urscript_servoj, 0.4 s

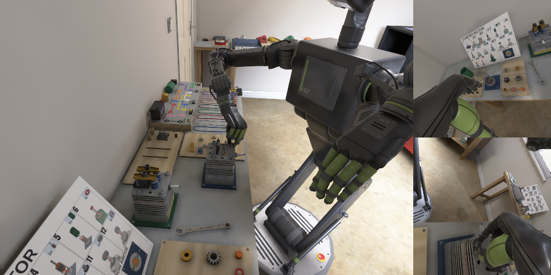R joints 70 54 -81 122 94 -54 -52, 367 -90 131, 24 8 -97, -32 95 0, 0, tips 13 36 123, 16 59 125, 7 44 66, -9 41 58, -21 40 53. L joints 54 71 -15 123 76 -102 37, 404 344 339, 0 0 -100, -100 0 0, 96, tips 15 12 123, 21 -106 124, 4 -106 125, -13 -107 122, -28 -104 102. Torso joints 445. Base. Camera 780 530 652, -36 -74 -56, -90 43 2
servoj([1.2211, 0.9356, -1.4108, 2.1207, 1.6411, -0.9450, -0.9134]) # right
rq_move(254) # right
set_thumb([0.013, 0.036, 0.123]) # right
set_index([0.016, 0.059, 0.125]) # right
set_middle([0.007, 0.044, 0.066]) # right
set_ring([-0.009, 0.041, 0.058]) # right
set_little([-0.021, 0.040, 0.053]) # right
servoj([0.9415, 1.2343, -0.2699, 2.1509, 1.3221, -1.7791, 0.6505]) # left
rq_move(0) # left
set_thumb([0.015, 0.012, 0.123]) # left
set_index([0.021, -0.106, 0.124]) # left
set_middle([0.004, -0.106, 0.125]) # left
set_ring([-0.013, -0.107, 0.122]) # left
set_little([-0.028, -0.104, 0.102]) # left
set_torso([0.445])
set_base([0.000, 0.000, 0.0000])

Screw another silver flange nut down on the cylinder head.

servoj([1.1213, 0.9359, -1.3813, 2.3662, 0.9072, -1.0249, 0.1540]) # right
rq_move(255) # right
set_thumb([0.018, 0.047, 0.120]) # right
set_index([0.018, 0.047, 0.120]) # right
set_middle([0.007, 0.045, 0.064]) # right
set_ring([-0.010, 0.042, 0.057]) # right
set_little([-0.021, 0.041, 0.051]) # right
servoj([0.9445, 1.2328, -0.2711, 2.1502, 1.3216, -1.7813, 0.6503]) # left
set_base([0.000, 0.000, -0.0001])
